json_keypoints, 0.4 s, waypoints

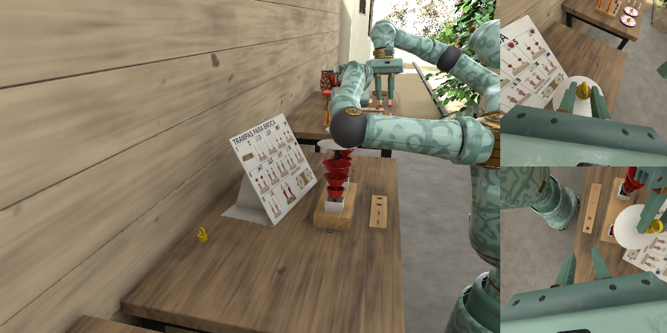R 491 -111 1108, -19 19 -96, 71 70 0, 30. L 576 9 1061, 43 -61 -66, -82 -57 -1, 26. Base. Camera -12 1258 1344, 59 -74 -33, -79 -62 -2
{"right": {"points": [512.8, -133.6, 1224.2, 472.7, -128.6, 1108.4, 508.4, -93.6, 1108.4]}, "left": {"points": [524.3, 83.0, 1140.6, 557.2, -3.8, 1061.1, 595.0, 22.3, 1061.6]}, "base": [0.0, 0.0, 0.000]}

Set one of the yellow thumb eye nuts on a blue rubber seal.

{"right": {"points": [512.8, -133.2, 1224.3, 472.6, -128.5, 1108.5, 508.3, -93.4, 1108.4]}, "left": {"points": [523.5, 82.4, 1136.3, 557.7, -3.4, 1056.5, 593.2, 21.4, 1056.9]}}
